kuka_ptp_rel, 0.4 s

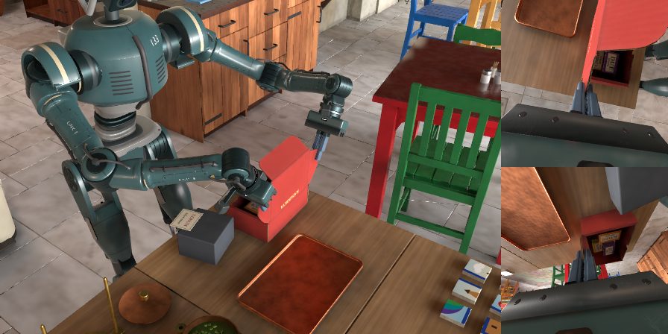R joints 66 10 -61 61 82 -81 -56, 553 27 152, -7 50 -86, -99 -13 0, 2. L joints 41 46 -25 81 81 -95 -66, 513 305 154, 7 -49 -87, -99 -14 0, 2. Torso joints 422. Base. Camera 1224 -723 942, -57 60 -56, 73 69 0

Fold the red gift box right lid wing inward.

R: PTP_REL {A1 -3.81, A2 5.28, A3 -0.46, A4 14.69, A5 -7.70, A6 5.31, A7 23.18}
R: GRIP(0.0)
L: PTP_REL {A1 -8.40, A2 3.73, A3 4.30, A4 11.63, A5 -2.84, A6 7.50, A7 18.89}
L: GRIP(0.0)
